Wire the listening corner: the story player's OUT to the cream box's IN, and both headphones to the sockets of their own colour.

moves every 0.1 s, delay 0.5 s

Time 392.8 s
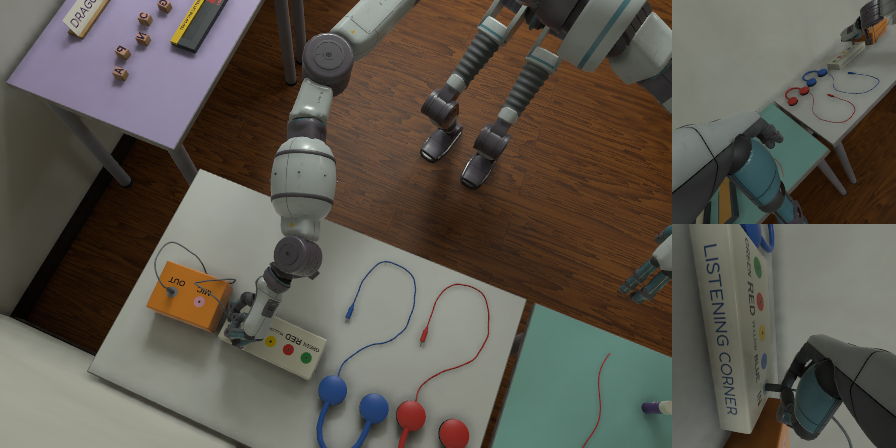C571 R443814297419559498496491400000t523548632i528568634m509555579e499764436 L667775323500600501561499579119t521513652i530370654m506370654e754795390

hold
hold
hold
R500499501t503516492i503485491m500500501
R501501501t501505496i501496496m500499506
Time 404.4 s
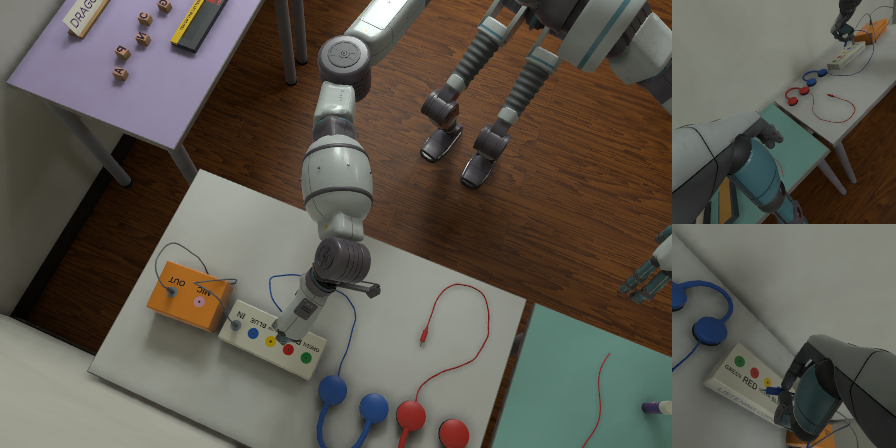C571 R478800297462591515452495412000t525543634i527568636m509556578e510755427 L667775323500600501561499579119t521513652i530370654m506370654e754795390

R483503497499481513500
R484505498499483511500
R485506498498485509500
R485506498497487508500
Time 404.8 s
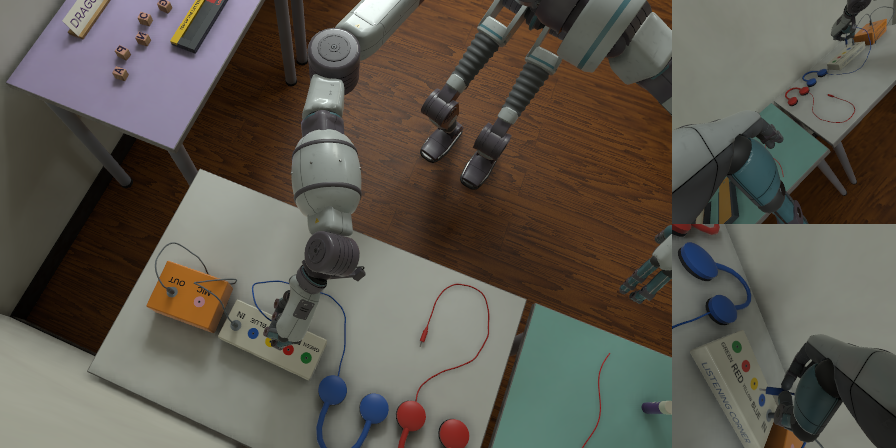C571 R470801295439579504486494401000t525543634i527568636m509556578e503755432 L667775323500600501561499579119t521513652i530370654m506370654e754795390

R486506498497488508500
R490509499498491506500t502509496i502491495
R494512499499494504500t501506497i501494497
R497512499499497502500t501505497i501495497
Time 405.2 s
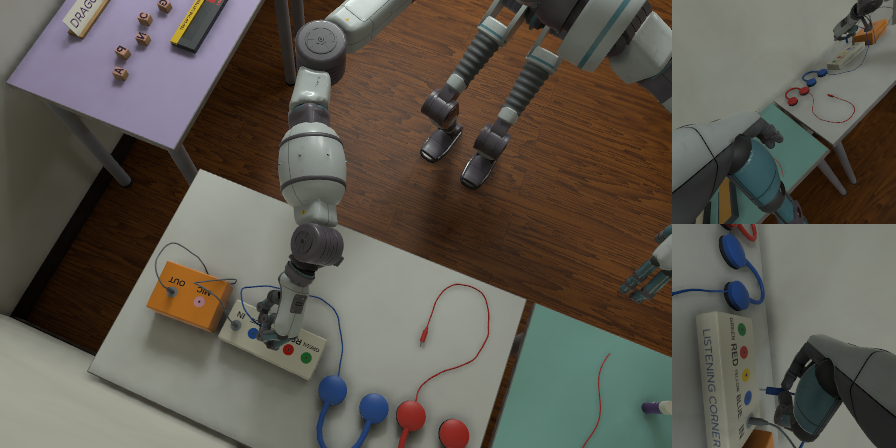C571 R462802293427567486513493401000t525543634i527568636m509556578e496757439 L667775323500600501561499579119t521513652i530370654m506370654e754795390

R498509500
R499504500
hold
hold
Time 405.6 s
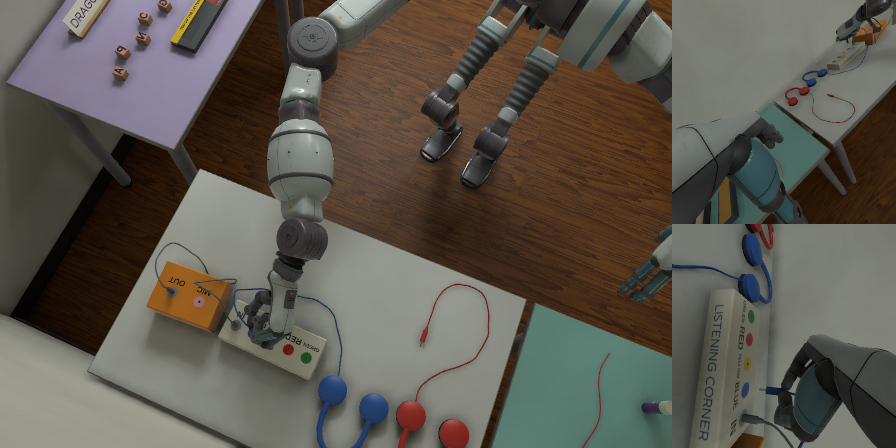C571 R457805291424559472529492405000t525543634i527568636m509556578e491760444 L667774323500600501561499579119t521513652i530370654m506370654e754795390

hold
R499502500501500500500
R498504500
R498505500501499500500
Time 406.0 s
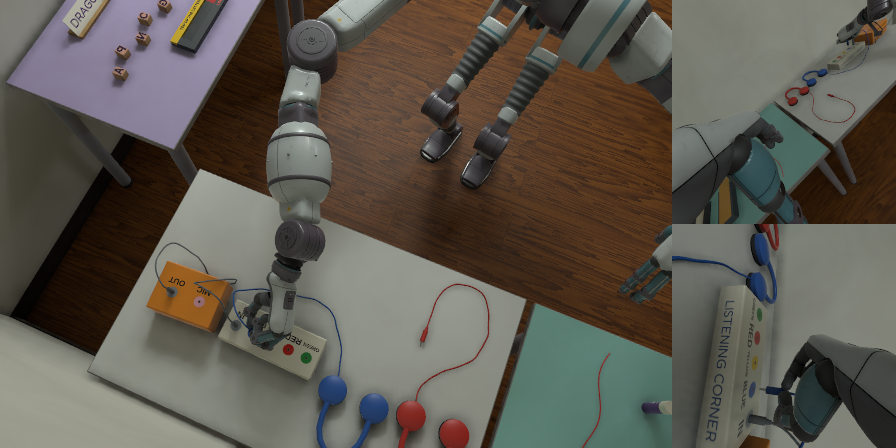C571 R456808291424558471530492405000t525543633i527568636m509556578e491763445 L667775323500600501561499579119t521513652i530370654m506370654e754795390

R499505500
R499504500
R500504500
R500504500
R500504500
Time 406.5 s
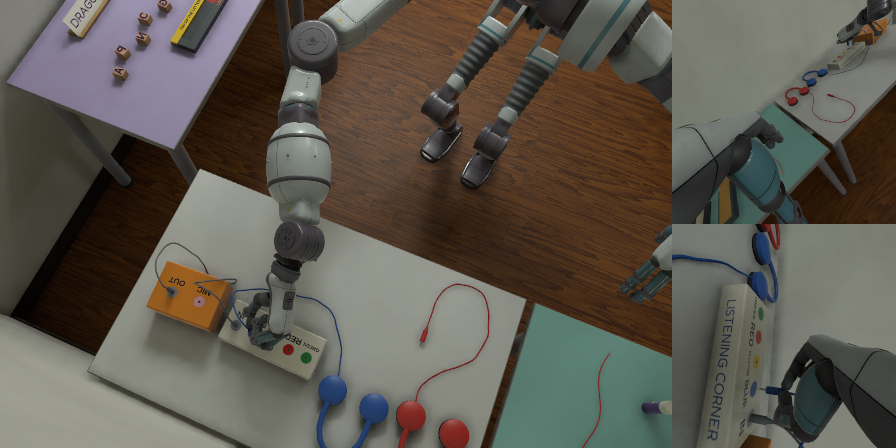C571 R456809291424558471531493405000t525543633i527568636m509556578e491763444 L667775323500600501561499579119t521513652i530370654m506370654e754795390

R500504500e500498499
R500504500
hold
hold
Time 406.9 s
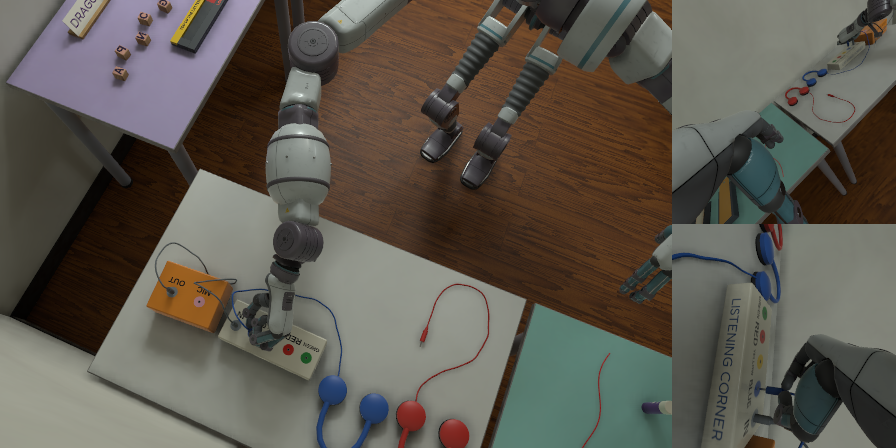C571 R456810291424558471531493405000t525543633i527568636m509556578e492764444 L667775323500600501561499579119t521513652i530370654m506370654e754795390

Rt501505498
hold
Rt501507497i501494496
R499503499i502493496
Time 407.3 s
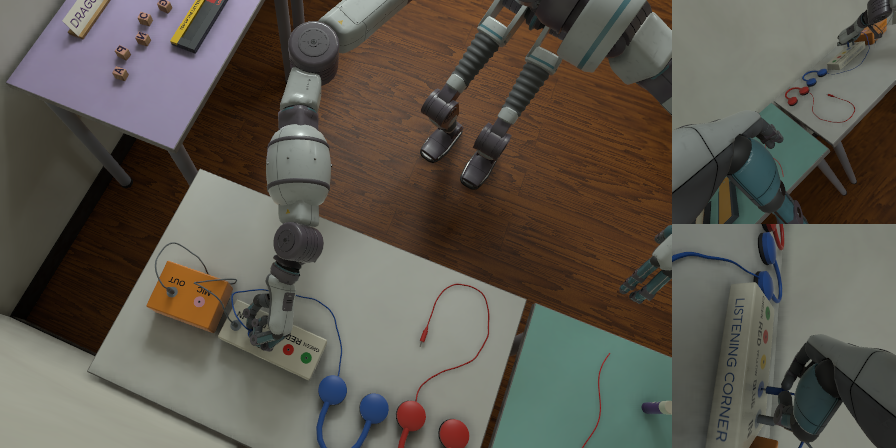C571 R456812291424558471531493405000t525543633i527568636m509556578e492764444 L667775323500600501561499579119t521513652i530370654m506370654e754795390

R498506499t501508496i502492495
R499507499t501509496i502491495
R499508500t501510495i501490494
R500508500
R499510500
R500511500
